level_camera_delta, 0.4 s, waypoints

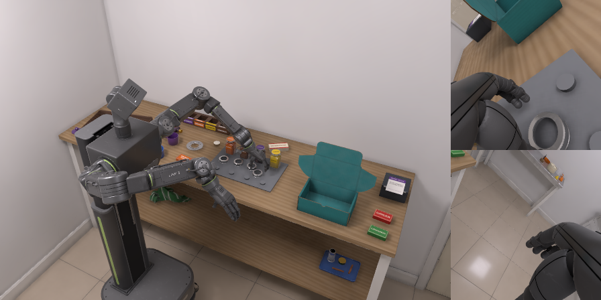R -19 1037 1046, 0 100 0, 87 0 -50, 81, tips 13 -10 103, 18 89 104, 3 90 105, -11 90 102, -24 88 86. L 146 1297 1615, 0 100 0, -95 0 32, 66, tips 12 -1 105, 20 -79 105, 5 -79 105, -8 -34 56, -18 -33 50. Base. Camera 1348, -1 59 81, 100 2 0

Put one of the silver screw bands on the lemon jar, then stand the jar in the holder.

R500500500500500500500 L495526499500500500501t500499500i500500500m500499500r500500500l500501500 B500500500
